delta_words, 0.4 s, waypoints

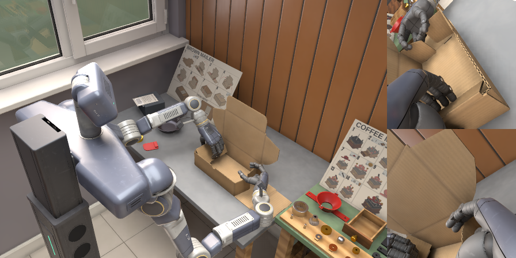R 226 1090 1140, -60 13 79, 79 -7 61, 49, tips 19 16 125, 23 80 125, 10 79 125, -10 41 64, -21 40 58. L 80 1129 1290, 6 100 7, -67 -1 74, 41, tips 15 -20 124, 21 -75 125, 4 -76 125, -12 -74 122, -28 -76 109. Base. Camera 1175, 0 61 79, 100 -1 0

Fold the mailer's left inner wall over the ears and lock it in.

R down 9 away 1 tipnear 1 tipleft 2 open 1t497498500i500500500m497500500r500500500l500500499 L left 2 down 10 away 3 tipaway 2 tipleft 2 close 25t501484497i500509499m500507499r500505500l500505500 B500500499
